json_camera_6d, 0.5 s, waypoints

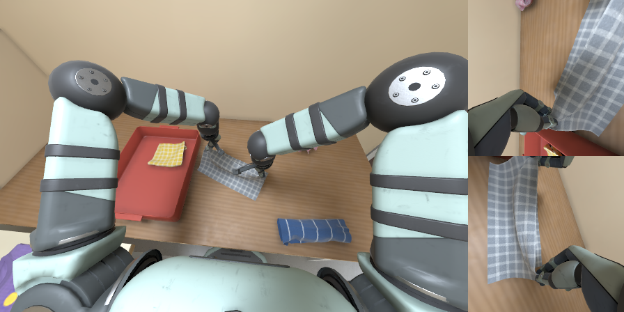R 104 72 598, 23 78 58, 0 -60 80, 0, tips 13 37 105, 16 45 106, 4 35 103, -8 36 47. L -110 -34 670, -49 57 66, -47 46 -75, 0, tips 14 -35 106, 20 -45 106, 5 -38 105, -8 -36 47. Base. Head 5 55. Camera 637, 0 -57 -82
{"right": {"position": [0.104, 0.072, 0.598], "rotation": [-0.972, 0.189, 0.138, -0.003, -0.600, 0.800], "gripper": 0.000, "thumb": [0.013, 0.037, 0.105], "index": [0.016, 0.045, 0.106], "middle": [0.004, 0.035, 0.103], "ring": [-0.008, 0.036, 0.047]}, "left": {"position": [-0.110, -0.034, 0.670], "rotation": [0.736, 0.676, -0.045, -0.470, 0.462, -0.752], "gripper": 0.000, "thumb": [0.014, -0.035, 0.106], "index": [0.020, -0.045, 0.106], "middle": [0.005, -0.038, 0.105], "ring": [-0.008, -0.036, 0.047]}, "base": [0.000, 0.000, 0.000], "head": [0.088, 0.961]}

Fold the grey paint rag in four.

{"right": {"position": [0.085, 0.085, 0.558], "rotation": [-0.972, 0.181, 0.148, -0.003, -0.642, 0.767], "gripper": 0.000, "thumb": [0.015, 0.058, 0.095], "index": [0.016, 0.031, 0.100], "middle": [0.004, 0.030, 0.099], "ring": [-0.008, 0.035, 0.048]}, "left": {"position": [-0.130, -0.021, 0.630], "rotation": [0.746, 0.665, -0.028, -0.481, 0.509, -0.714], "gripper": 0.001, "thumb": [0.015, -0.059, 0.095], "index": [0.016, -0.028, 0.099], "middle": [0.003, -0.028, 0.099], "ring": [-0.008, -0.036, 0.047]}, "base": [0.000, 0.000, 0.000], "head": [0.087, 0.961]}
